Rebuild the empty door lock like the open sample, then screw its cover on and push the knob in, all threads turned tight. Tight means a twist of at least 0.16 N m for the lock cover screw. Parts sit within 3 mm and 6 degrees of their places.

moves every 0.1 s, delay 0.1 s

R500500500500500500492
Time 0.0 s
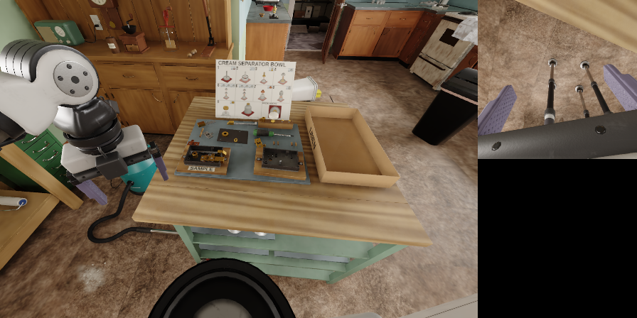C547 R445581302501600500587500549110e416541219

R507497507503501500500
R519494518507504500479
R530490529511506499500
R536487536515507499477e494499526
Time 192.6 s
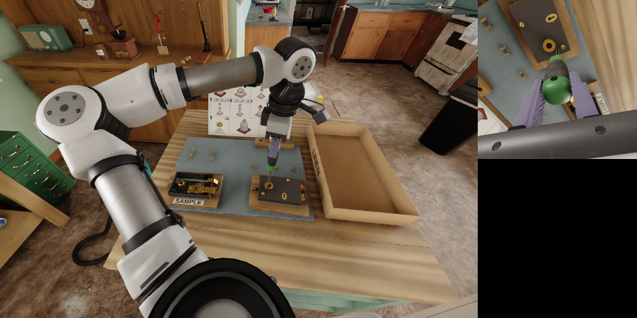C547 R524590338499600500476500403031e440543307

R512499506500452499500e511497507
R511500506500452500500e510500508
R511499505500452500500e510499507
R512499505501452499500e510501508
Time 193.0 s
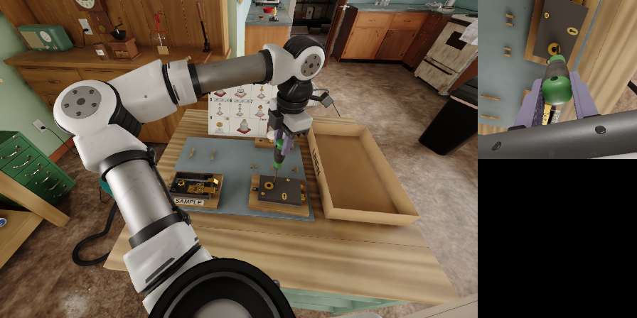C547 R529589341500600500545500411031e444542311

R512499505501452499500e510499507
R511499506500452499500e511500507
R511499506500451500500e511500507
R511500505500451500500e512501508
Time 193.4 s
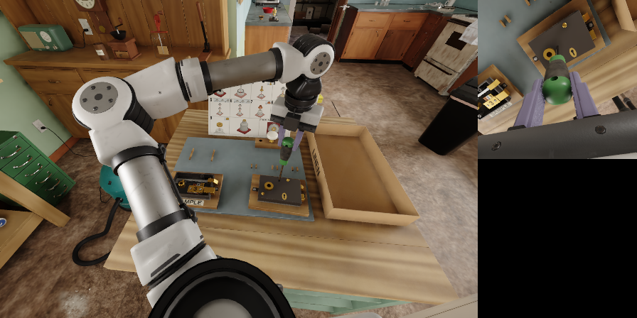C547 R534589343500600500593500462031e449542314

R512499505500452500500e511500507
R512499506500452499500e511502507
R511499506500452499500e511500506
R511500505500452500500e511497505
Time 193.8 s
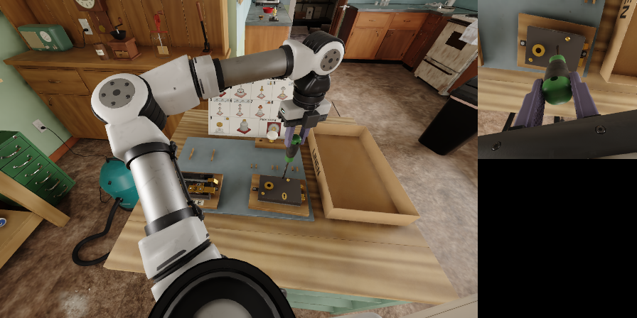C547 R539589345500600500595500533031e454542317

R512499505500452500500e512501507
R511500505500454500500e511497504
R510502505500458499500e509492500
R507506503501469499500e506493499
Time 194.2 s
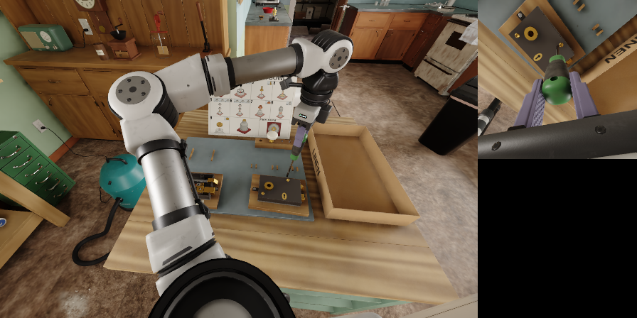C547 R544589348500600500551500586031e459542319

R504510502501481500500
R502507501500491500500
hold
R500500500
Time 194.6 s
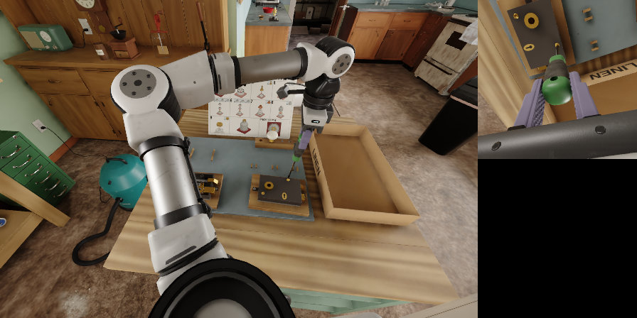C547 R546592349500600500521500598031e461540319

R500500500500500500500
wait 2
R500501499
R500502499
R499503499
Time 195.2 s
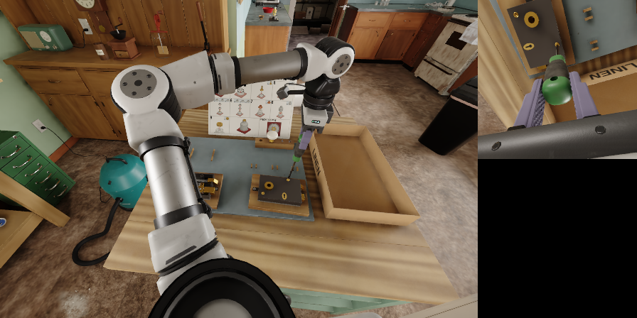C547 R546592348500600500520500598031e461540319

R499504500
R500505500
R500504500
R500504500
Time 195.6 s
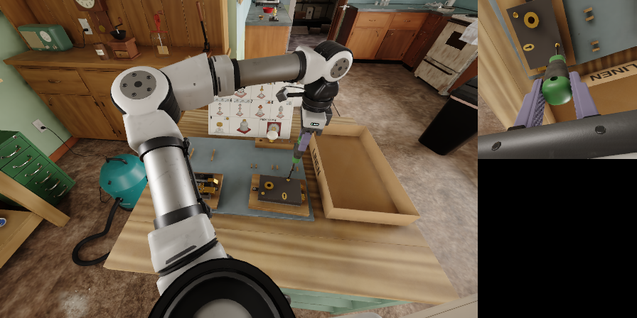C547 R546594348500600500520500598031e460541319

R500504500
R500500500
hold
hold
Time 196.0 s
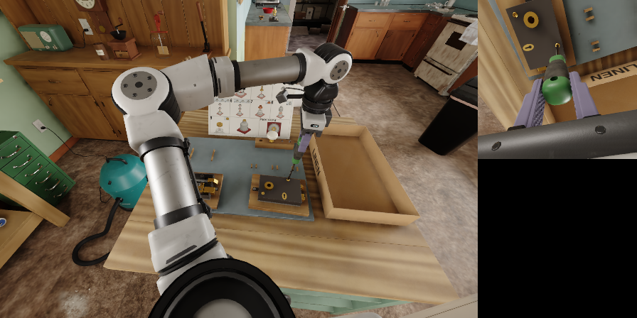C547 R546594348500600501520499598031e460541319

hold
hold
hold
R500501500
R500503500500504500500
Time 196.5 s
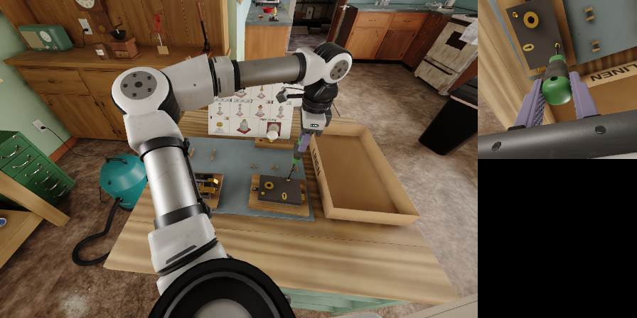C547 R546594348500600500520500598031e460541319

R499503499500524500500
R498503499500545501500
R498503499499555501500
R498503499499558501500
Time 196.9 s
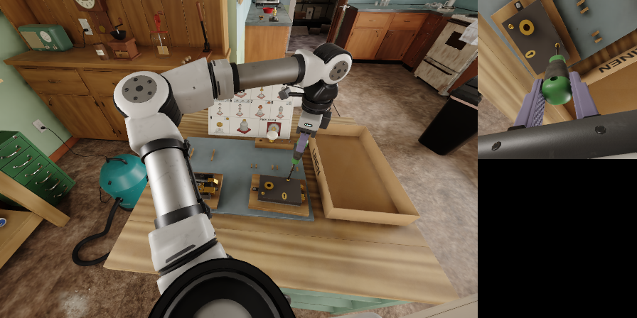C547 R545594348500600501552499586031e460544321

R497503500500559501500e496523507
R497503500500559500500
R497504501499558501500
R498503501500558501500e498506501
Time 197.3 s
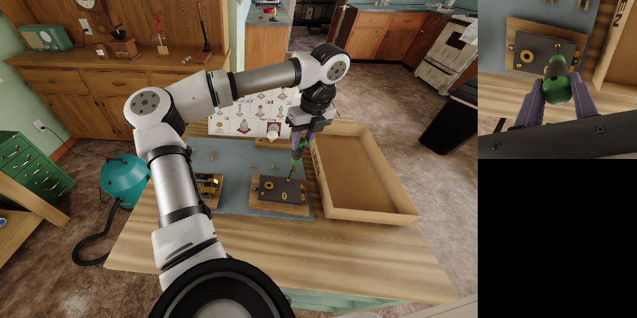C547 R544594348500600501598500517031e459552323

R498503502500559501500e498502500
R498503502500559501500e497504500
R498503503500559501500e498500499
R499503503499558501500
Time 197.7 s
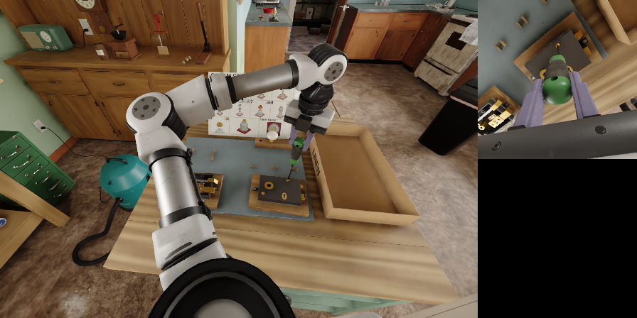C547 R544595349500600501577501437031e459554324

R500503503500558501500e500499500
R500503503500559501500e501498500
R500503503500559501500
R501503502500559501500e502498500
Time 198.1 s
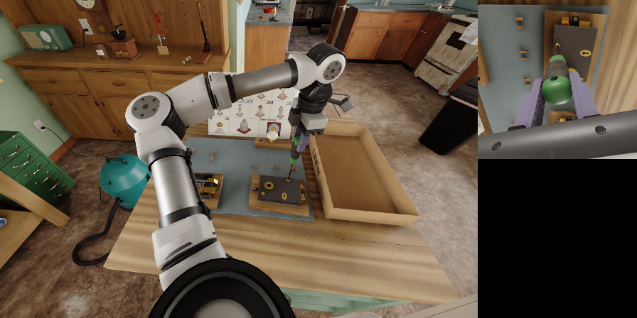C547 R543595350500600501503501400031e458554324

R502503502500558501500
R502503502500558501500e502504502
R503503501500559501500e503499501
R503503501500559501500
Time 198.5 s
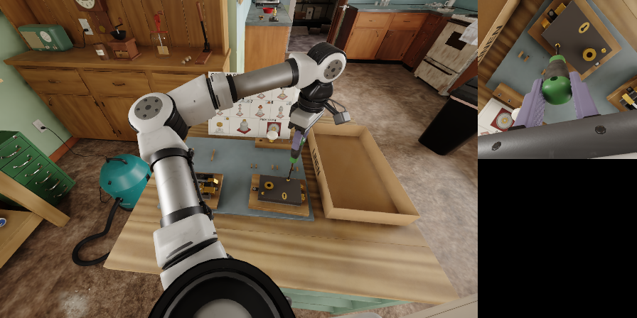C547 R544595350500600501426501432031e459554324

R503503500500558501500e503502502
R502503500500558501500e501498500
R502503499500559500500
R502503498500559500500e501502501
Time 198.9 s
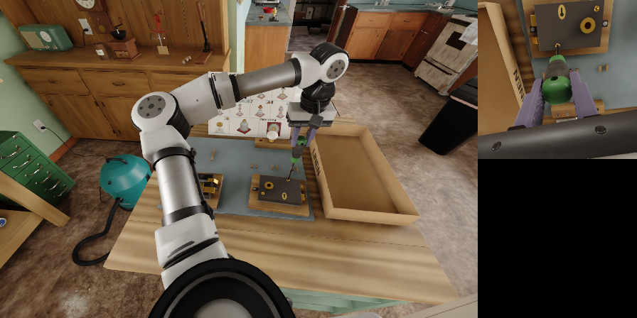C547 R545595350500600500401500511031e460554325

R502503498500559501500e501499500
R501503498500555501500
R501503499500535500500
R500503500
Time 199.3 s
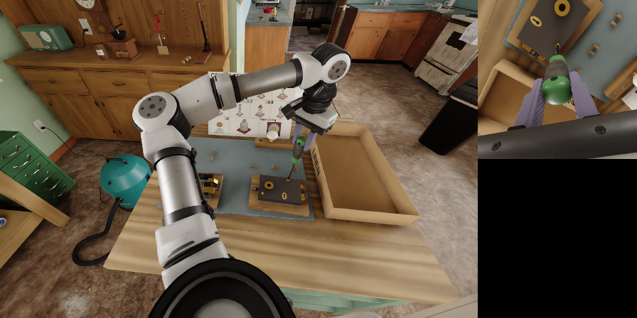C547 R546595349500600501443500582031e461555325

hold
R500503500500501500500
hold
hold
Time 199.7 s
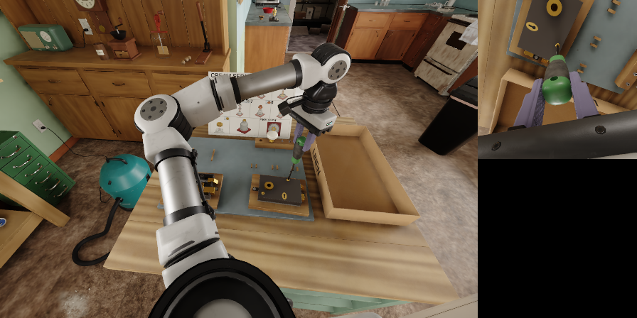C547 R546595349500600500452500588031e461556325

R500500500
R500498500
R500497500
R500496500500496500500
R500497501500476500500
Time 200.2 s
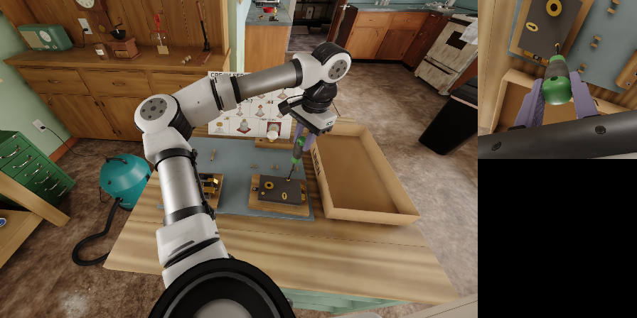C547 R546594349500600500453500588031e461555325

R500500502500454499500e499485495
R499500503500443499500
R498499502500442499500
R498499501500442499500
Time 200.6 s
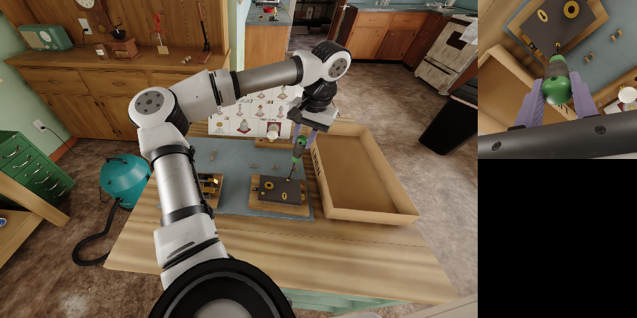C547 R546594350500600500413500549031e461550323

R497500501500441499500
R497500501500441499500e499494497
R498500500500442499500
R498500500499442499500e498500499
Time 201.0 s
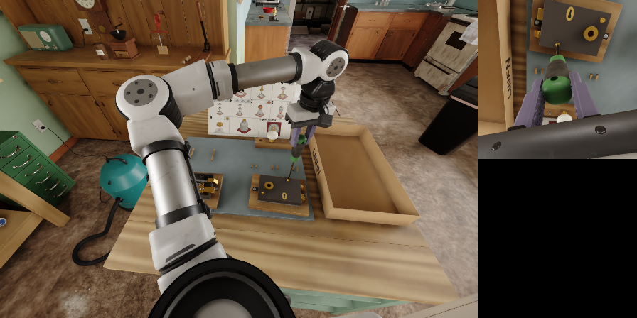C547 R545594350500600501406501465031e459545321

R497499499500441499500e498500499
R498500498500441500500e498500499
R498500498500442500500e499499499
R499500498500442499500e498502500
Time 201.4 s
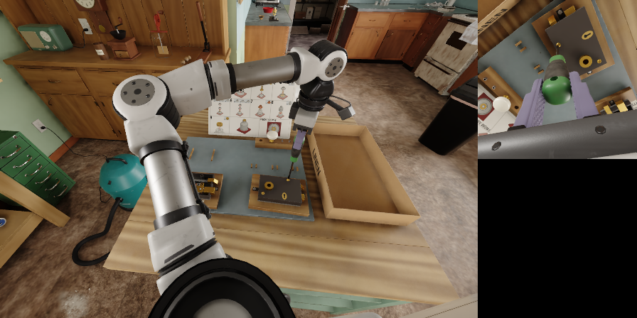C547 R544594350500600501466501406031e459544320

R499500498500441499500e498501500
R500500497500441499500e499500500
R500500497500441499500e500500500
R501499498500442499500e501496498
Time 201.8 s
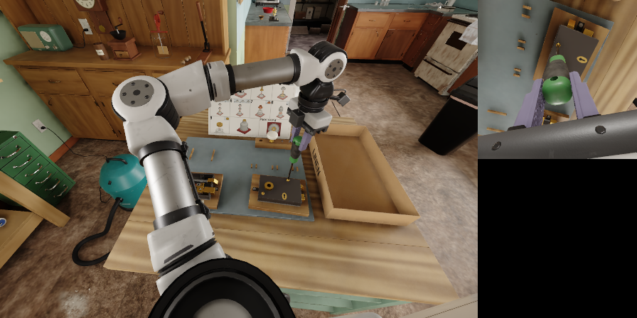C547 R543594349500600501550501413031e458545320

R502499498500442499500e501500500
R502500498500441499500e502498500
R502500498500441499500e502502502
R502499499500441500500e503499501
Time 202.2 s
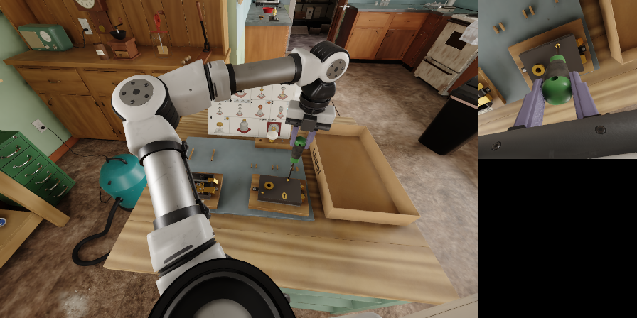C547 R544594348500600501598500482031e458544320

R502500499499446500500e503504503
R502500500500466499500
R501500500500487499500
hold
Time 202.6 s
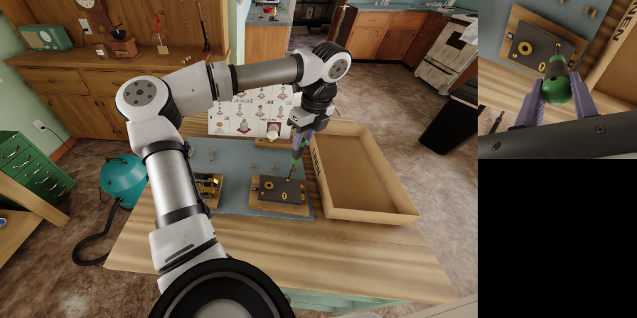C547 R545594348500600500586500552031e459545321

hold
R500500500
R500501500
R500502500
R500503500
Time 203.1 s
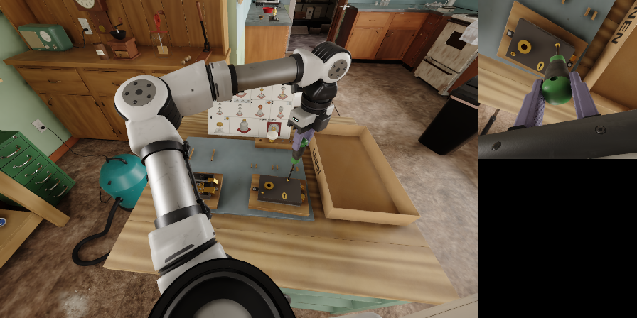C547 R545594348500600500584500553031e459545321

R500503500
R500502500500503500500
R499502500500522501500e499511504
R498502500500542501500
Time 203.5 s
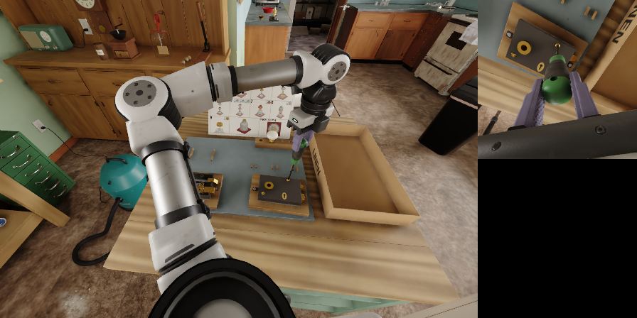C547 R545595348500600500587500549031e459545321

R497502501500551501500
R497502501500553500500
R498502501500554500500
R498502502500554501500e498505501
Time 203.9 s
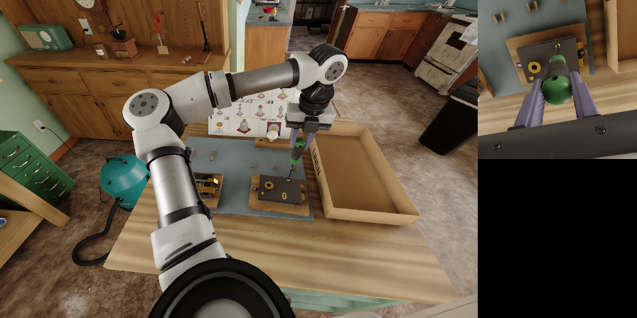C547 R544595348500600501597500477031e458552323

R499502502500554501500
R499502502500554501500e500507502
R499502502500554501500e499498499
R500502503500554500500
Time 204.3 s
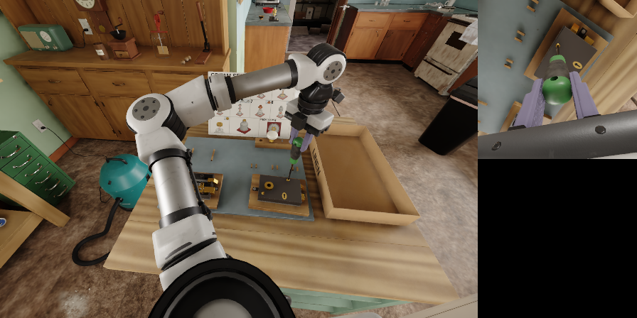C547 R543595349500600501552501415031e458554324

R500502503500554501500e500506502
R501502502500553501500e502497500
R501502502500544500500
R501502501500535500500
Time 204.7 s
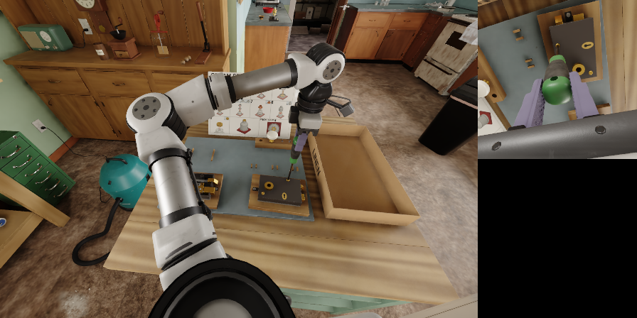C547 R544595350501600500478501403031e458554324

R501502501500531500500
R502502501500530500500e502501501
R502502501500530500500e501492498
R502502501500530500500
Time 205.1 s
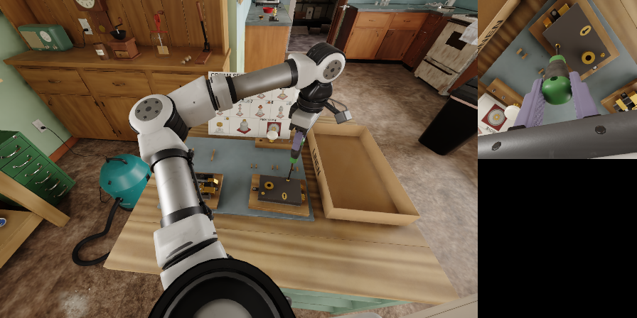C547 R544595350501600500437501422031e459555324

R501502501500530500500e501502501
R501502500500530500500
R501502500500530500500
R502502500500530500500e501492498
